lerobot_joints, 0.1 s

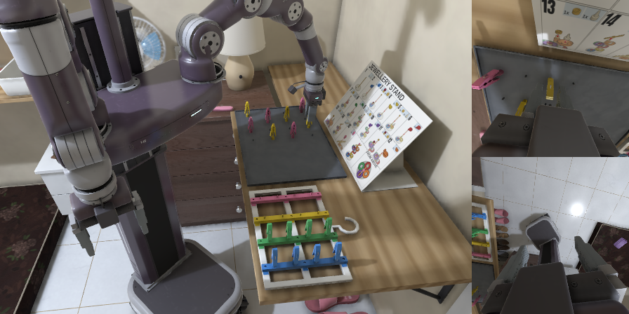R joints 21 23 2 147 1 8 -2, 280 -269 271, 1 0 -100, -34 -94 0, 94. L joints 75 61 36 53 0 29 -29, 176 631 63, 0 0 -100, 72 -69 0, 30. Torso joints 885. Base. Camera 743 -407 802, -53 56 -63, 74 67 -3
{"right_j1.pos": 20.6, "right_j2.pos": 23.0, "right_j3.pos": 2.4, "right_j4.pos": 146.7, "right_j5.pos": 1.5, "right_j6.pos": 7.5, "right_j7.pos": -2.3, "right_grip.pos": 100, "left_j1.pos": 75.3, "left_j2.pos": 61.0, "left_j3.pos": 36.0, "left_j4.pos": 53.5, "left_j5.pos": -0.2, "left_j6.pos": 29.4, "left_j7.pos": -28.7, "left_grip.pos": 32, "t1.pos": 885.1, "forward.pos": 0.0, "left.pos": 0.0, "turn_left.pos": 0.0}

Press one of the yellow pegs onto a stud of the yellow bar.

{"right_j1.pos": 20.5, "right_j2.pos": 22.9, "right_j3.pos": 2.4, "right_j4.pos": 146.8, "right_j5.pos": 1.3, "right_j6.pos": 7.5, "right_j7.pos": -1.9, "right_grip.pos": 100, "left_j1.pos": 75.3, "left_j2.pos": 61.1, "left_j3.pos": 36.0, "left_j4.pos": 53.4, "left_j5.pos": -0.2, "left_j6.pos": 29.4, "left_j7.pos": -28.7, "left_grip.pos": 32, "t1.pos": 885.1, "forward.pos": 0.0, "left.pos": -0.1, "turn_left.pos": 0.0}
